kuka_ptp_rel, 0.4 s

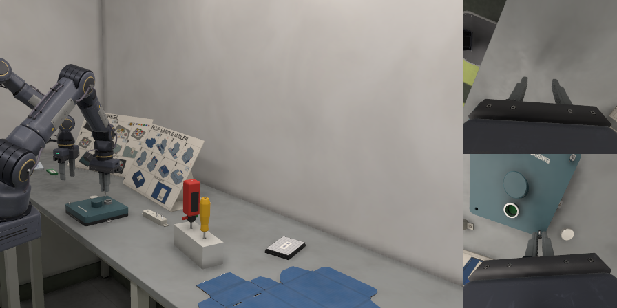R joints -19 55 -7 85 -18 48 16, 525 -73 68, 0 0 -100, -20 98 0, 8. L joints -3 49 5 88 -31 50 -47, 529 155 77, 0 0 -100, 96 27 0, 50. Torso joints 588. Base. Camera -678 -1422 651, 82 52 -24, 55 -84 4

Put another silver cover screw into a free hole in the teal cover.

R: PTP_REL {A1 0.13, A2 0.44, A3 -0.08, A4 0.09, A5 -0.06, A6 -0.56, A7 0.04}
R: GRIP(5.4)
